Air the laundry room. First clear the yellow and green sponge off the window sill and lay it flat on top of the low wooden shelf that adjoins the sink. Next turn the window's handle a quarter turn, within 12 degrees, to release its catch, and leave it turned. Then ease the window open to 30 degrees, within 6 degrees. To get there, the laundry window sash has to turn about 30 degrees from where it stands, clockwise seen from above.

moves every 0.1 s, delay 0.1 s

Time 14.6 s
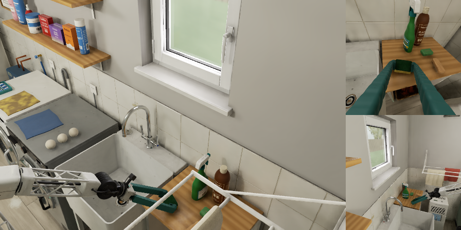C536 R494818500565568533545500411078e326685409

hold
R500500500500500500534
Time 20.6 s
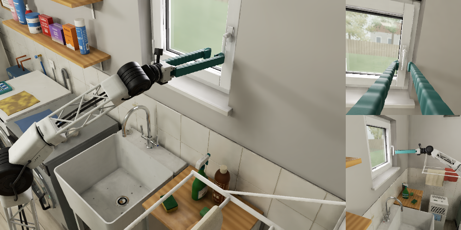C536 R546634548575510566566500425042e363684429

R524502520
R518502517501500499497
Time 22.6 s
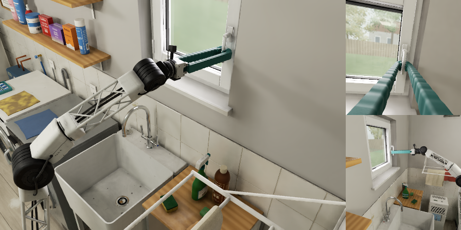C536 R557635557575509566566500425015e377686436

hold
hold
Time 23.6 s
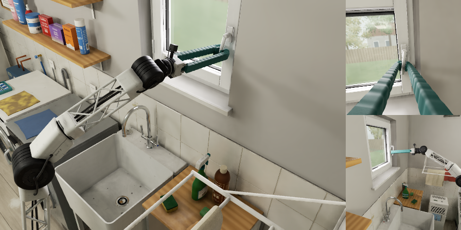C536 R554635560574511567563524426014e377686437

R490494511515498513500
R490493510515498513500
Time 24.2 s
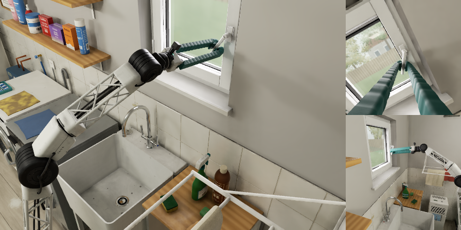C536 R549632565570514570550560438014e380687439

R492489508515499513500
R493488508515499513500
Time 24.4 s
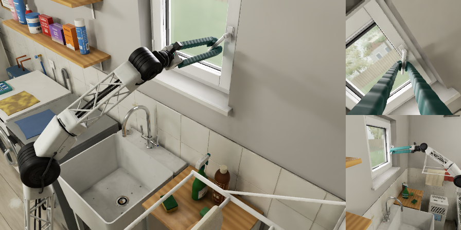C536 R548630566569514571544570444014e381687440

R493488507515499512500
R494487507515499512500
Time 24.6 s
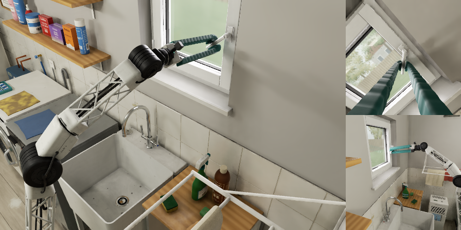C536 R547628567568514572536579451014e382688440

R494486506516499513500
R495486505516499513500
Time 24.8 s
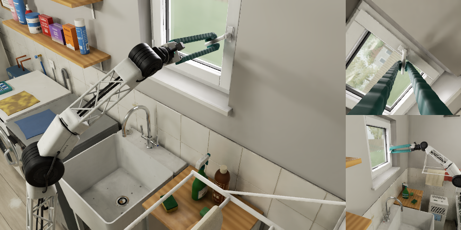C536 R546626568566514574528586458014e384688441

R495485505515499512500
R496485504515500512500
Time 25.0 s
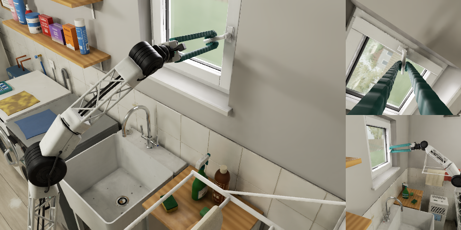C536 R545624569565513575520592467014e386689442

R496485503515500512500
R497485502515500512500
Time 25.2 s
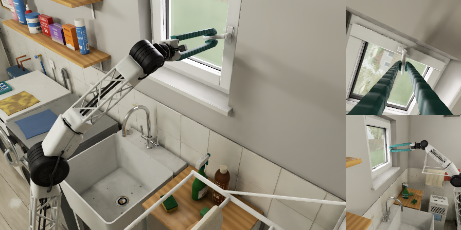C536 R544622570564513576510596475014e388689443

R498485502514500511500
R499488501511500508500
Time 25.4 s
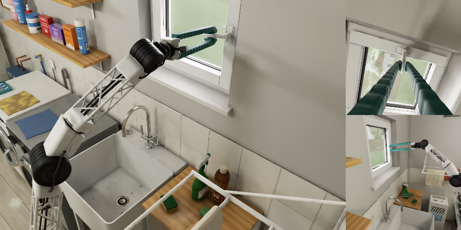C536 R544619570563512577501599484014e389690443

R499491501508500505500
R499491500
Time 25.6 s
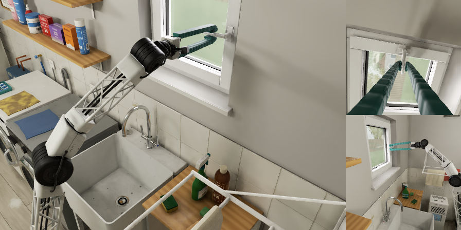C536 R544618570562510578496599490014e391690444

hold
hold
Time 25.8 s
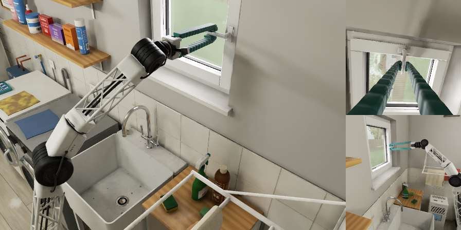C536 R544617570562510578494600493014e391690443

hold
R496496497501501500500
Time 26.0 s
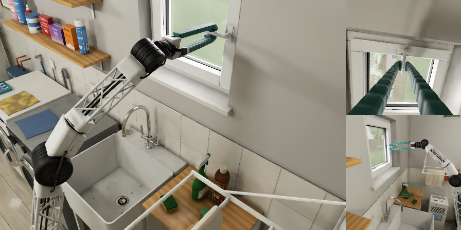C536 R544617570562509578494600493014e391690443

R492496494501502500500
R487496490500504500500
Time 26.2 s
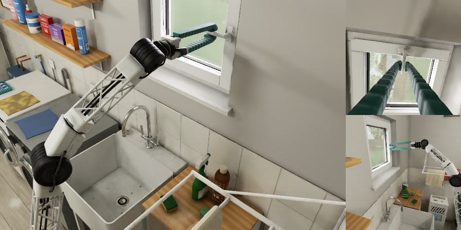C536 R543617570563509577493600494014e390690443

R483497487500505499500
R477497484500506499500
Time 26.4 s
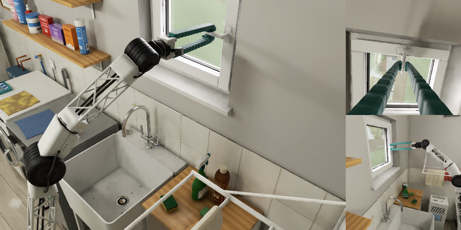C536 R541617568566509574493600494014e385688441

R472497482500506500500
R469497481499506501500
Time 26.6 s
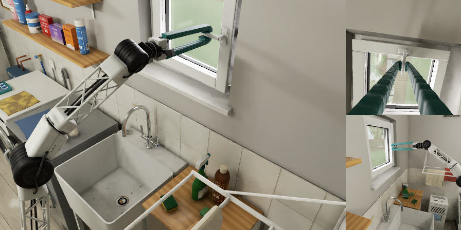C536 R536617564571508570494600495014e376686438

R469498482499506501500
R469498483500506501500
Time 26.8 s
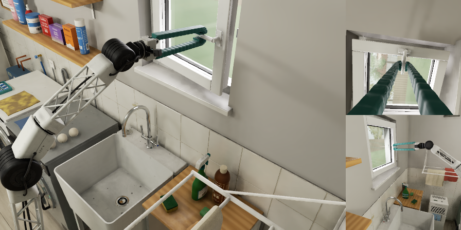C536 R530616560576508565493600495014e367685434

R468498484500506501500
R466498485500505501500
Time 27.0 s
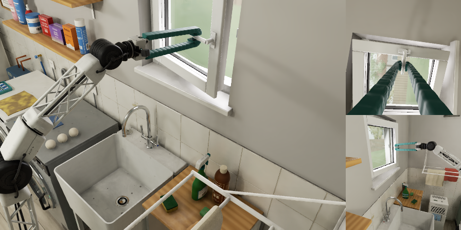C536 R524616557581508559493600496014e359684430

R466498486500505501500
R466498487500506501500
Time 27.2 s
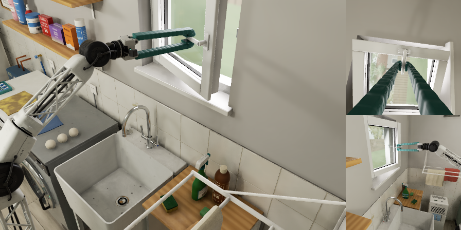C536 R517616553584508553493600496014e353683426

R466498488500506501500
R468498490500504501500
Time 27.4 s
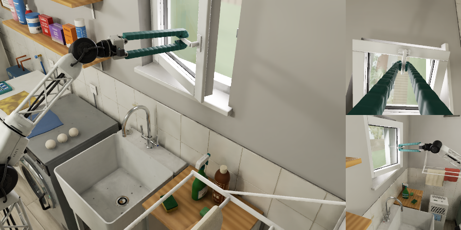C536 R510616550589508546493600497014e349683423

R470498492500503502500
R475498493500504501500
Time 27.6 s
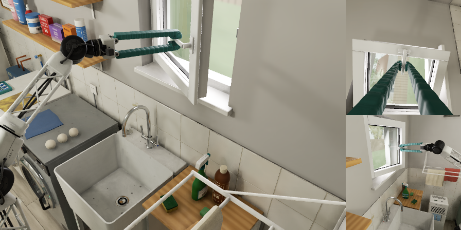C536 R503616548590508542493600497014e346683420

R481498495500504500500
R487497497501501500500
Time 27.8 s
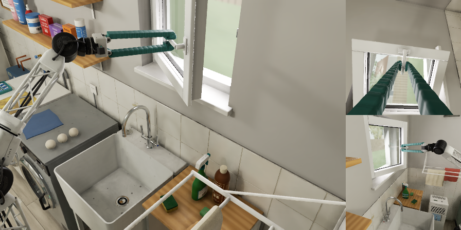C536 R498616547593508537492600497014e346683419

R491497497
R496497498501500501500
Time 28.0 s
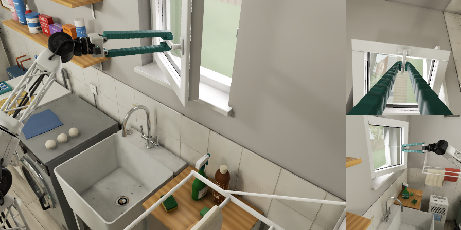C536 R496616546592508537492600497014e345683418

R498497498
R499497498500501500500
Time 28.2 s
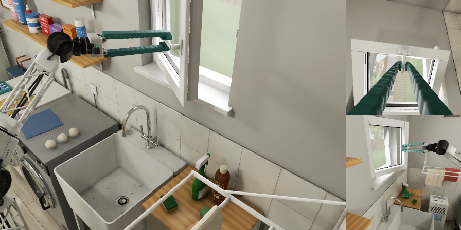C536 R495617546593509537491600497014e345683417

hold
R500499499500500500514
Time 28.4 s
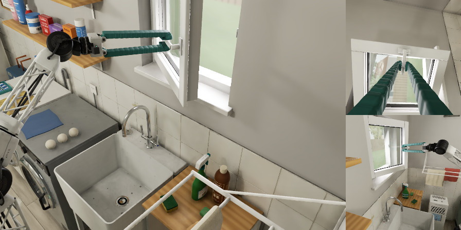C536 R495617546593509537491600497014e345683418

hold
hold
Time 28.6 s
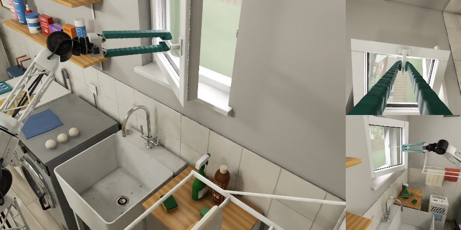C536 R495617546593509537491600497014e345683418

hold
hold
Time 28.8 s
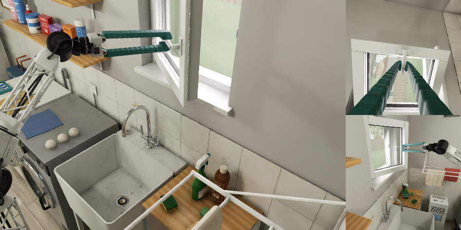C536 R495616546593509537491600497018e345683418

R500502500500500500500
R499502500500500500520
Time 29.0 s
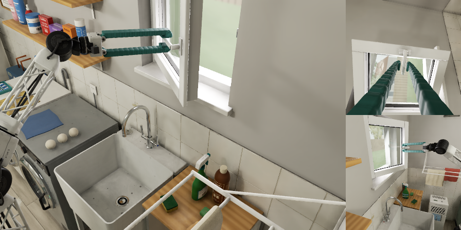C536 R495616546593509537491600497028e345683418

R494500499
R488499497500500500530
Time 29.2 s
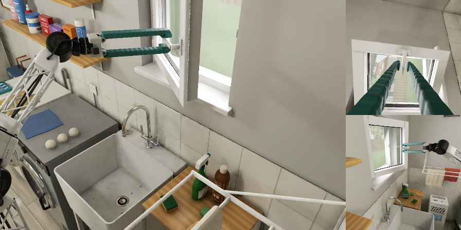C536 R495616546593509537492600498037e345683417

R479498492
R471497489500500500515
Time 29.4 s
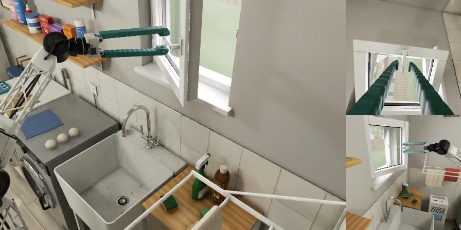C536 R491616545593508536492600498054e344683416

R464497487
R460497486
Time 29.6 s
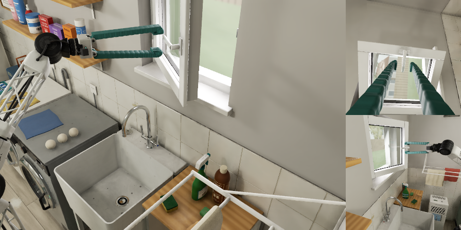C536 R485615542593508536492600498065e342683412

R462496486
R469497489
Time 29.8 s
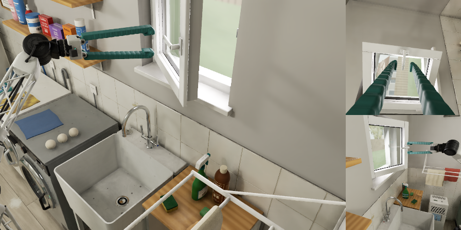C536 R476615538593508536493600498065e341684406

R479498493
R487499496
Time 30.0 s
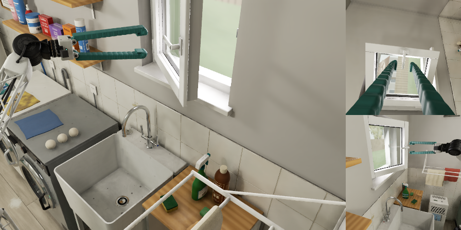C536 R470614536593508536493600498065e340684401

R494500498
hold
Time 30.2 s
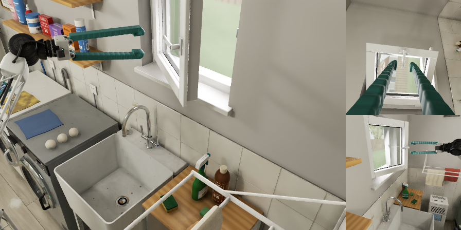C536 R468614535593508536492600498065e341684400

hold
hold
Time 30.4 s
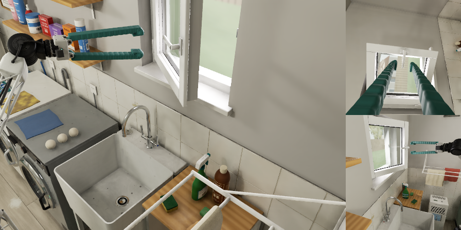C536 R467614535593508536492600498065e341685400

hold
hold
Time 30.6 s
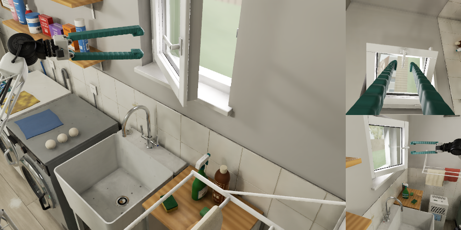C536 R467614535593509536492600498065e341684400

hold
hold
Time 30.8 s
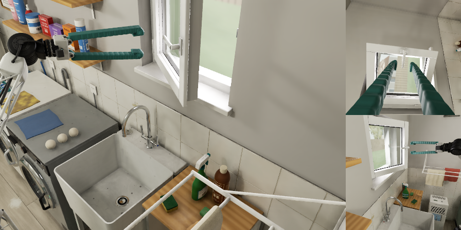C536 R467614535593509536492600498065e341684400

hold
hold
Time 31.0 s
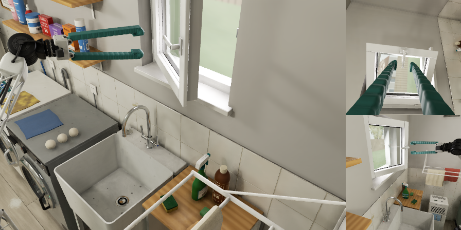C536 R467614535593509536492600498065e341684400

hold
hold
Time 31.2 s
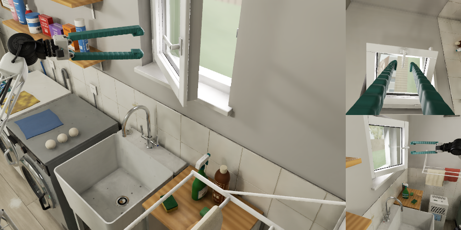C536 R467614535593509536492600498065e341684400

hold
hold
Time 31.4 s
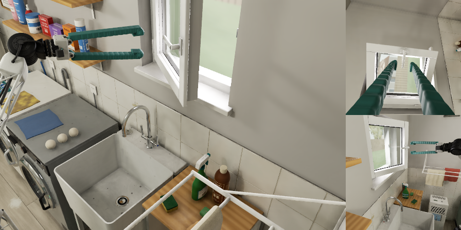C536 R467614535593509536492600498065e341684400

hold
hold
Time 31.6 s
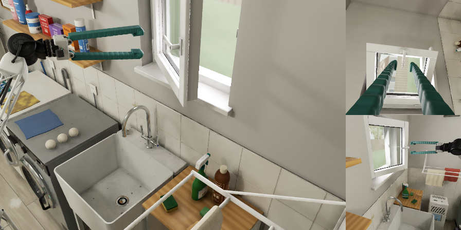C536 R467614535593509536492600498065e341684400

done
